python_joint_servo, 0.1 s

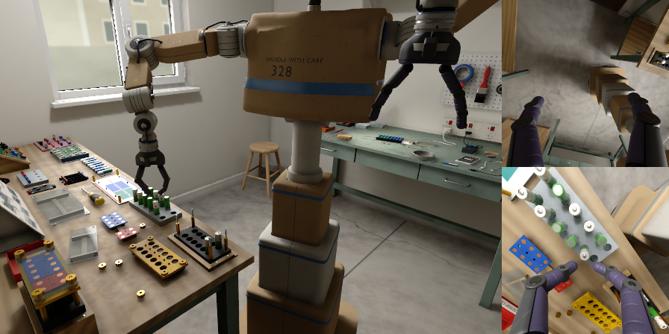R joints 81 62 -122 100 -51 -10 8, 301 -431 909, 0 0 -100, -46 89 0, 23, tips 0 -20 146, 0 20 146. L joints 135 39 -116 108 -84 33 -117, 362 303 1242, 0 0 -100, 0 -100 0, 126, tips 0 75 146, 0 -74 147. Torso joints 667. Base. Camera 1022 276 1371, -84 -40 -36, -43 90 0
right.servo_j([1.416, 1.085, -2.121, 1.742, -0.892, -0.181, 0.132])
right.gripper.move(0.023)
right.move_thumb(0.000, -0.020, 0.146)
right.move_index(0.000, 0.020, 0.146)
left.servo_j([2.348, 0.686, -2.030, 1.884, -1.462, 0.570, -2.049])
left.gripper.move(0.126)
left.move_thumb(0.000, 0.075, 0.146)
left.move_index(0.000, -0.074, 0.147)
torso.move(0.667)
base.move(0.000, 0.000, 0.000)

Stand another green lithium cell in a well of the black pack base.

right.servo_j([1.363, 1.069, -2.125, 1.686, -0.837, -0.181, 0.097])
right.move_index(0.000, 0.019, 0.146)
left.servo_j([2.347, 0.685, -2.031, 1.881, -1.462, 0.570, -2.051])
